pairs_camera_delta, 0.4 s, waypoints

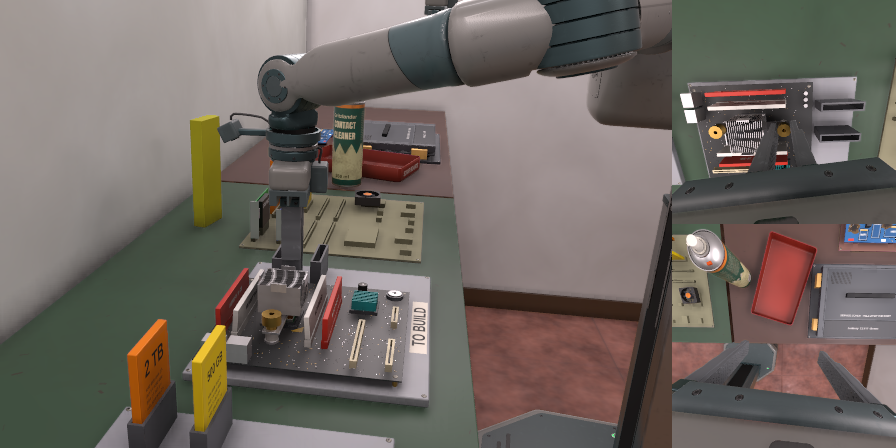R 242 -394 1591, -3 94 33, 27 -31 91, 128. L -60 70 881, -3 94 33, 3 -33 94, 23. Base. Camera 411, 3 -94 -33

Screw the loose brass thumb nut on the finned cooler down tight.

R: position x=+0 y=+0 z=+0 | L: position x=+0 y=+0 z=+0 rotation rx=-0.6 ry=+17.3 rz=+5.9 grip=-22 | base forward=+0 left=+0 turn_left=+0.0
